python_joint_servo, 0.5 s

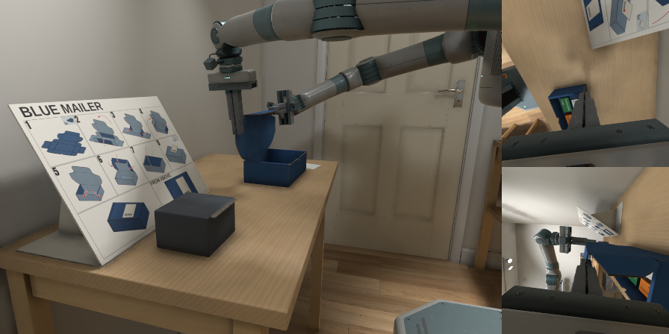R joints 76 39 -102 67 13 57 -22, 729 -101 969, 10 99 -1, -10 0 -100, 2. L joints 89 16 -90 51 -82 86 -62, 777 116 928, -5 -15 -99, 99 -12 -3, 2. Torso joints 687. Base. Camera 441 1036 1055, 30 -92 -24, -95 -31 0
right.servo_j([1.328, 0.673, -1.779, 1.162, 0.220, 1.002, -0.383])
right.gripper.move(0.002)
left.servo_j([1.550, 0.271, -1.574, 0.888, -1.432, 1.505, -1.082])
left.gripper.move(0.002)
torso.move(0.687)
base.move(0.000, 0.000, 0.000)

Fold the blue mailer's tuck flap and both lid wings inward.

right.servo_j([1.302, 0.665, -1.739, 1.137, 0.150, 1.021, -0.549])
right.gripper.move(0.000)
left.servo_j([1.550, 0.265, -1.573, 0.872, -1.428, 1.512, -1.088])
left.gripper.move(0.000)
